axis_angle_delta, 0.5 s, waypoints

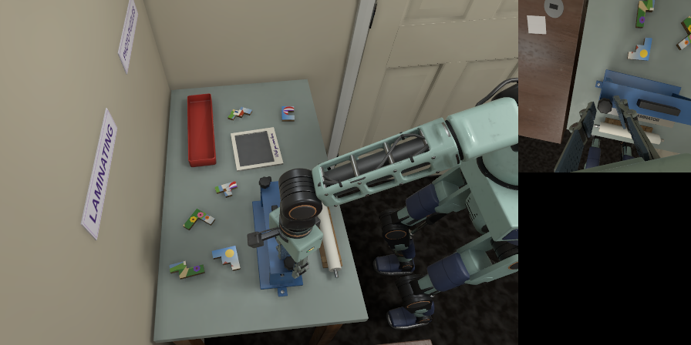R 586 194 138, 1 1 -100, 52 -86 -1, 41. Base. Camera 654 500 925, -1 -58 -82, -100 5 -2

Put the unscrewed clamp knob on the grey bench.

position: 0.0 0.0 0.0; rotation: -0.02 0.04 -1.00 3.4; gripper: 1.4
base: 0.0 0.0 0.0
